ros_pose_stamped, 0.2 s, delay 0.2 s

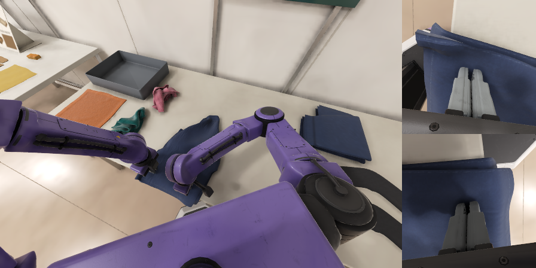R 250 -9 837, 0 0 -100, -77 63 0, 6. L 360 122 837, 1 0 -100, 77 -64 1, 6. Base. Head -17 57. Camera 117 -21 1415, 52 -16 -84, -29 -96 0
right_pose: {position: {x: 0.2504, y: -0.0088, z: 0.8370}, orientation: {x: -0.427, y: 0.904, z: -0.001, w: 0.000}}
right_gripper: {position: 0.0056}
left_pose: {position: {x: 0.3596, y: 0.1224, z: 0.8370}, orientation: {x: 0.906, y: 0.423, z: 0.003, w: 0.003}}
left_gripper: {position: 0.0058}
base: {forward: 0.0000, left: 0.0000, turn_left: 0.000}
head: {pan: -0.299, tilt: 1.000}

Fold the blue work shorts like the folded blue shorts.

right_pose: {position: {x: 0.2503, y: -0.0086, z: 0.8360}, orientation: {x: -0.427, y: 0.904, z: 0.000, w: -0.001}}
right_gripper: {position: 0.0078}
left_pose: {position: {x: 0.3591, y: 0.1235, z: 0.8360}, orientation: {x: 0.906, y: 0.423, z: 0.003, w: 0.002}}
left_gripper: {position: 0.0080}
